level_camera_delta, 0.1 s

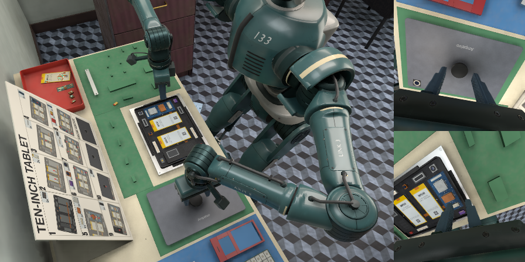R -76 780 673, 3 100 -8, -18 8 98, 26. L 40 796 314, 0 100 0, -90 0 -43, 54. Base. Camera 1693, 4 83 55, 100 -5 0

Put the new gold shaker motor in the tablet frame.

R472499497501519500500 L500500500 B500500500
